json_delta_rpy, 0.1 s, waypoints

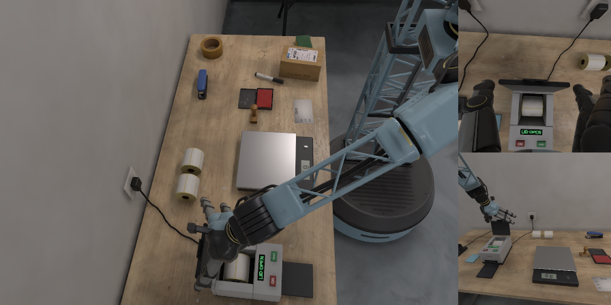R 700 -708 998, 0 -50 -87, -100 0 1, 152, tips 0 -93 176, 30 125 157, 0 90 178, -30 125 157. Camera 966 -555 1901, -53 -12 -84, -12 99 -7

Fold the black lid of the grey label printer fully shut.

{"arm": {"position": {"x": 0.6, "y": -4.0, "z": -7.1}, "rotation": {"roll": 0.0, "pitch": -0.6, "yaw": -0.6}, "thumb": {"thumb_x": 0.0, "thumb_y": 0.3, "thumb_z": 0.1}, "index": {"index_x": 0.0, "index_y": -0.2, "index_z": 0.0}, "middle": {"middle_x": 0.0, "middle_y": -0.1, "middle_z": 0.0}, "ring": {"ring_x": 0.0, "ring_y": -0.2, "ring_z": 0.0}}}
